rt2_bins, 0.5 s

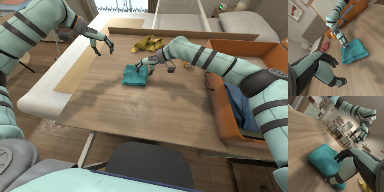R 538 79 38, -1 27 -96, 0 96 27, 54, tips 12 6 105, 18 73 105, 3 73 105. L 553 271 134, 0 0 -100, -43 90 0, 44, tips 13 -11 105, 18 -68 105, 4 -67 105. Base. Head 9 49. Camera 167 13 426, 50 10 -86, 15 -99 -3

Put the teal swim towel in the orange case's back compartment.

0 128 128 112 128 128 128 83 128 128 128 128 128 128 128 128 128 128 128 128 128 128 128 117 128 128 128 128 128 128 128 128 128 128 128 128 128 128
